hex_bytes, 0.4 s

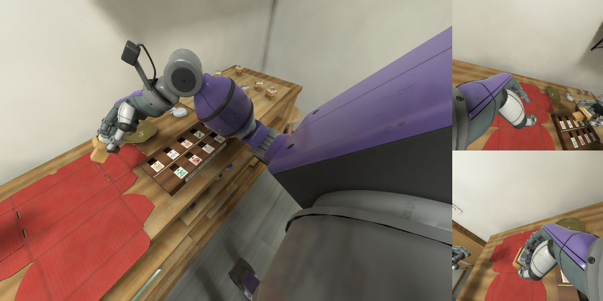R -254 238 224, -49 52 -70, -70 24 67, 37, tips 15 21 124, 24 73 125, 7 72 126, -10 43 56. L -422 219 34, 62 52 59, 76 -22 -60, 17, tips 15 -24 124, 16 -69 126, 7 -43 74, -10 -40 66. Base. Head -51 50. Camera 1230, 0 77 64, 100 0 0

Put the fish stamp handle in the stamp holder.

51F9546F57042826DDC5A8008008008008008008008008008008008005046C255788D2A298CD3C800800800800800800800800800800800800800800800800800
